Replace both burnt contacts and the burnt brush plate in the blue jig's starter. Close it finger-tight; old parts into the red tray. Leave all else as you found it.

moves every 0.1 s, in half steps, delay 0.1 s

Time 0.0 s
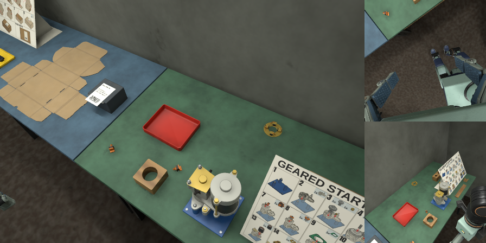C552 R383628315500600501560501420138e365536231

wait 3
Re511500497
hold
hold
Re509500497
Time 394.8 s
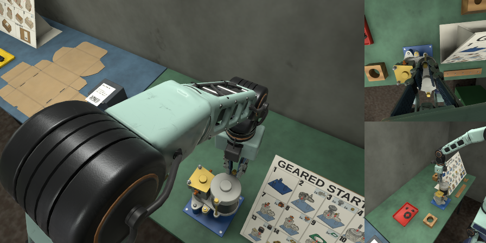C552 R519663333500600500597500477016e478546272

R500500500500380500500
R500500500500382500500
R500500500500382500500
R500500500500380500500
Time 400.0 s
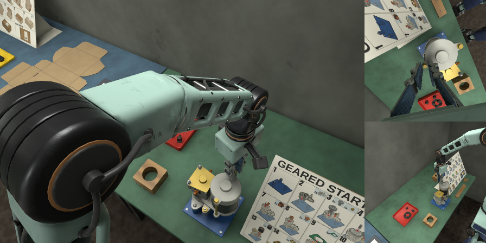C552 R518663333500600500429500429016e469545279

R500500500500380500500
R500500500502380501500
R500500500502382501500
R500500500500382500500
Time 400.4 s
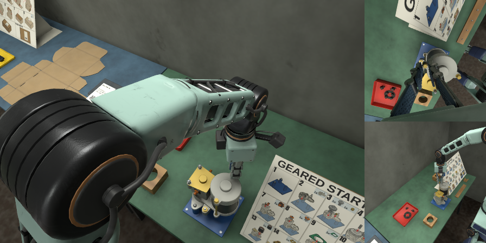C552 R519664333500600500523500403016e473545275

R500500500500382500500
R500500500499380502500
R500500500499382502500
R500500500502380501500
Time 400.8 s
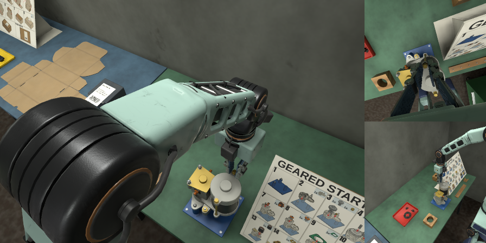C552 R518663333500600500584500446016e476545273

R500500500502380501500
R500500500500382500500
R500500500500380500500
R500500500500380500500e524504483
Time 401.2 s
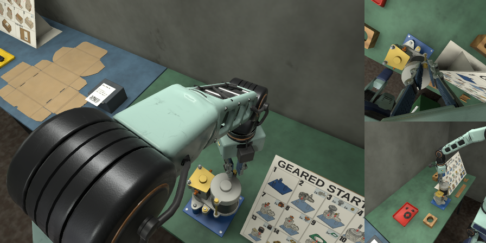C552 R518664333500600500590500543016e480546270

R500500500500384500500
R500500500501380503500
R500500500501382503500
R502500501502390501500
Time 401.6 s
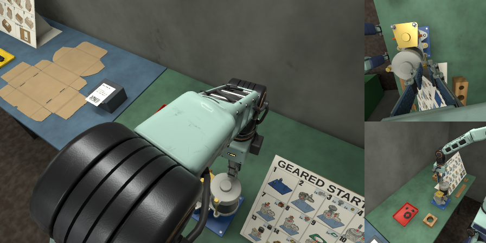C552 R518663333500600500523500597016e485547266

R500500500500402500484
R500500500500442500500
R500500500500480500500
hold
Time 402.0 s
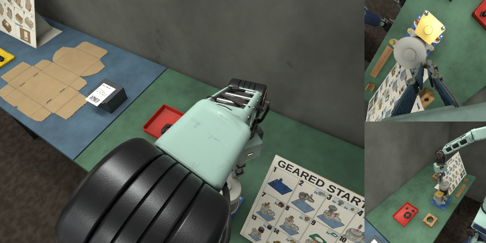C552 R519663333500600500467500594010e488548264

R500500500500506500500
R500500500500534500500
R500500500500564500500
R500500500500592500500
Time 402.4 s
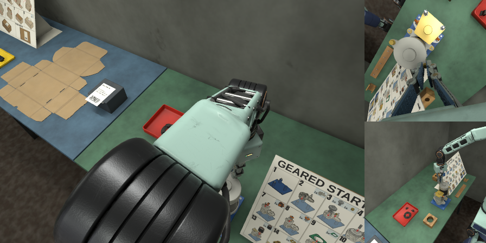C552 R519663333500600500483500598009e486548265

R500500500498612499500
R500500500498618499500
R500500500498618499500
R500500500498618499500
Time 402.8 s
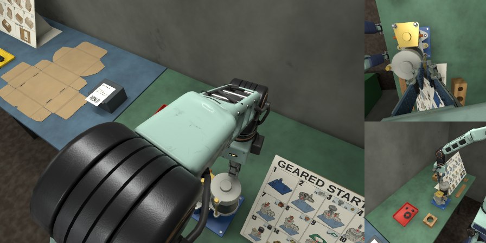C552 R519663333500600501560500580009e482546269

R500500500498620499500
R500502500498620499500
R500502500498618499500
R500502500498618499500
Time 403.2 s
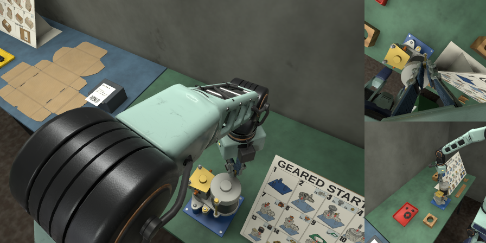C552 R519663333500600501600500502009e478546272

R500502500498618499500
R500502500498618499500
R500502500498618499500
R500502500500618500500
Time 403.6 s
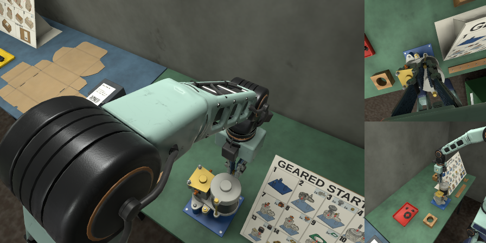C552 R519664333500600500564500424009e474545275

R500502500500620500500
R500502500498620499500
R500502500498616499500
R500502500498602499500e492500506
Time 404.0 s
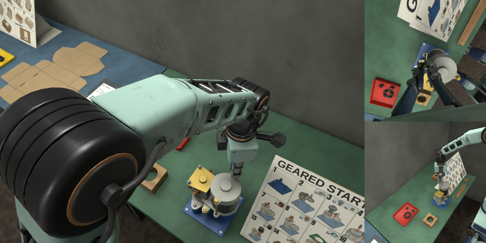C552 R519664333500600500481500402009e471545278

R500502500498584499500
R500502500498570499500
R500502500498560499500
R500502500500554500500
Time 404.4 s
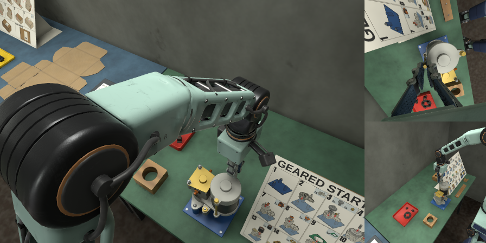C552 R519664333500600500428500431009e470545279

R500502500500554500500
R500502500500556500500
R500502500498552499500
R500502500498534499500
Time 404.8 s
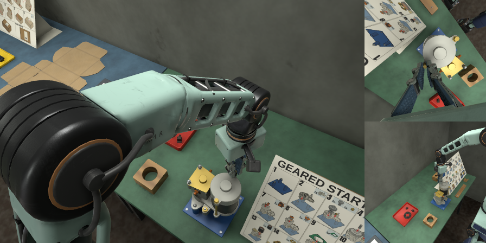C552 R519664333500600501406500466009e468545280

hold
hold
R500502500500500500511
hold
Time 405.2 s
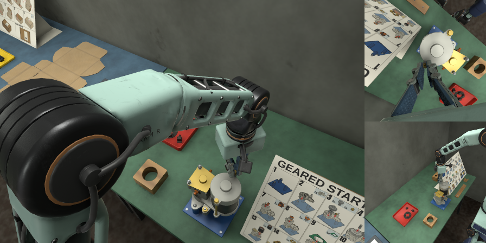C552 R519664333500600500403500475009e468546280

hold
hold
hold
hold
R500486500500498500500
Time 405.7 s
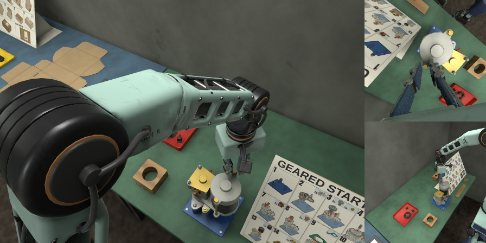C552 R519664333500600500403500475020e468546280

R499474497500494500500
R493472489501476498500
R487478481500456500500
R479480472500432500500
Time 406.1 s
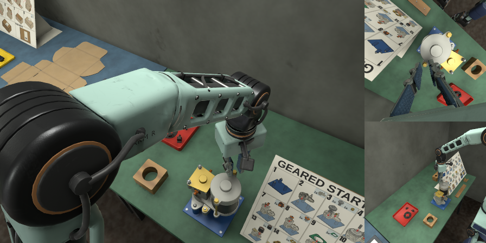C552 R518660332500600500405500467020e466544278

R474482464500412500500
R471484459501402503500
R472490457499402502500
R469500459499400502500
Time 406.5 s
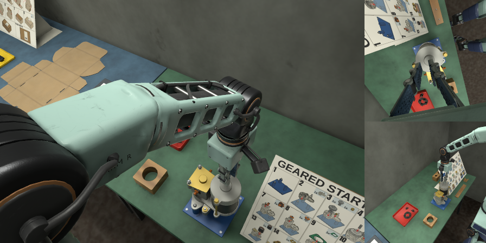C552 R512655324500600501449501414020e461540266

R469508461500402500500
R474512462500414500500
R480512471499434502500
R487512481499458502500
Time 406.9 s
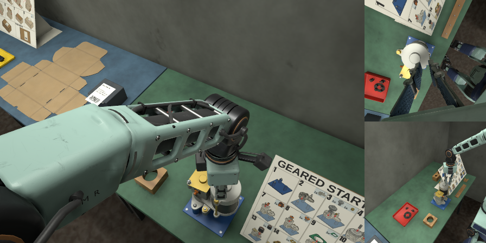C552 R506657315500600501514501401020e458538260

R494512492500480500500
R498508499498492499500
hold
hold
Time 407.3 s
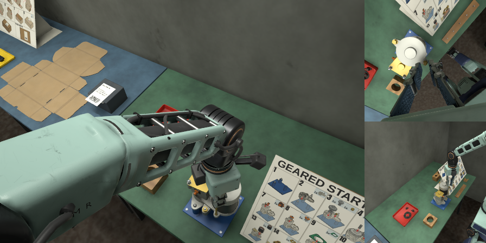C552 R505659314500600500529500404020e458538260

hold
R500510500
R500518500
R500520500
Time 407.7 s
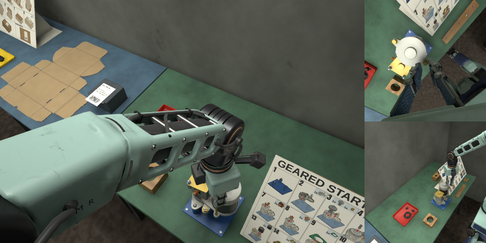C552 R505661314500600500529500404020e459538261

R500518500
hold
R500502500
R500500500502500501480
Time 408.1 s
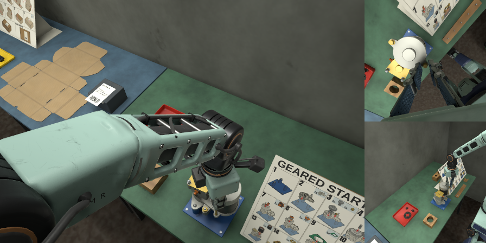C552 R505663314500600500529500404020e459539262

hold
hold
hold
hold
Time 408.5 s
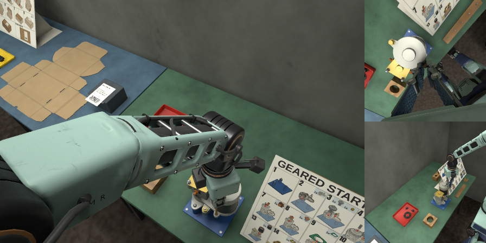C552 R505664314500600501529501404009e460539262

hold
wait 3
R500500500500504500500
R500500500500518500500
R500500500500532500500
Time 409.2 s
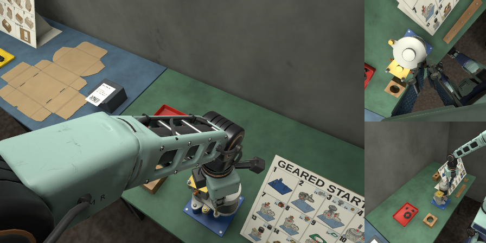C552 R505664314500600501528501404009e460539262

R500500500498538499500
R500500500498540499500
R500500500500540500500
R500500500500538500500
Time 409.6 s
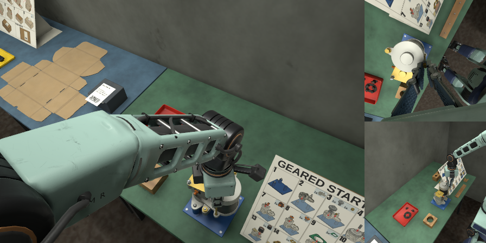C552 R505664314500600500498500400009e459539262

R500500500500524500500
hold
hold
R500500500500502500511
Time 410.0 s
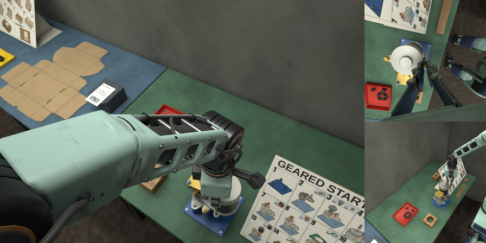C552 R505664314500600500484500401009e459539262

hold
hold
hold
hold
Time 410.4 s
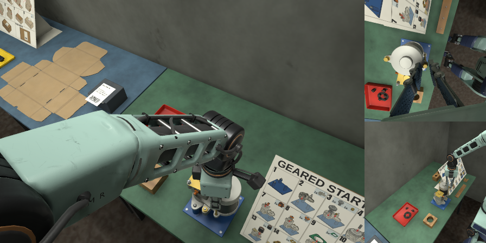C552 R505664314500600500483500401020e459539262

hold
R500484500
R501472498
R501478498
hold
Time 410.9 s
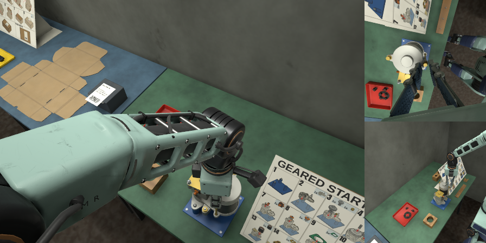C552 R505660314500600500483500401020e458538261

R500500500e492500506
Re489500509
R497500501
hold
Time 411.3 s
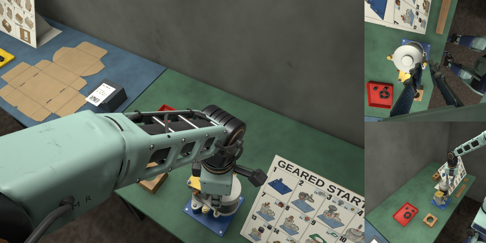C552 R504659313500600500484500401020e456538261

R501496498500500500540e491500503
R496468494500500500540e484496478
R487436489500500500540
R483412476500500500540
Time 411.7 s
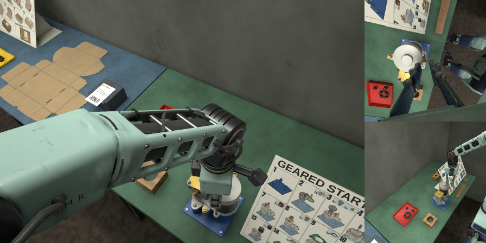C552 R504655313500600500483500401033e453537256

R476408471500500500531
R478426476
R500500500500500500500
hold
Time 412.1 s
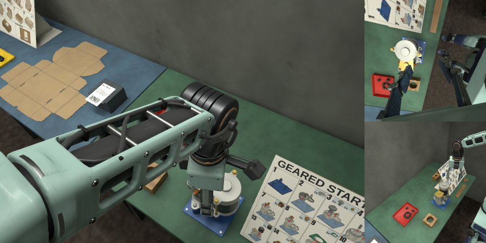C552 R500639308501600502483502401070e450537244

hold
hold
hold
hold
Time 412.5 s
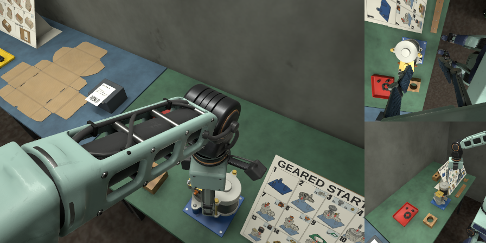C552 R501642309500600501483501401070e450537246

hold
hold
hold
hold
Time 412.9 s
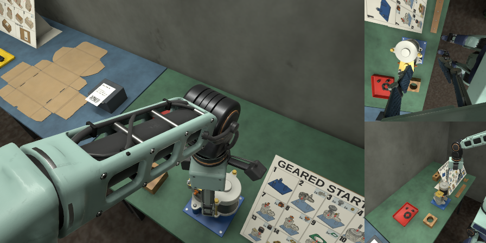C552 R501642309500600501483501401070e450537246

hold
hold
hold
hold
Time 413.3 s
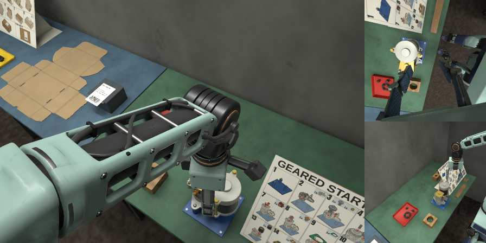C552 R501642309500600501483501401070e450537246

hold
hold
hold
hold
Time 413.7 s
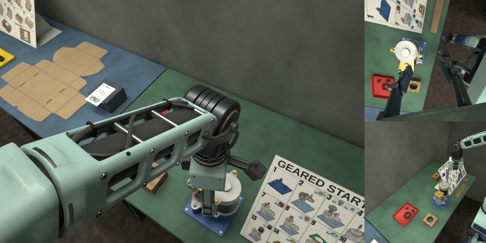C552 R501642309500600501483501401070e450537246

done
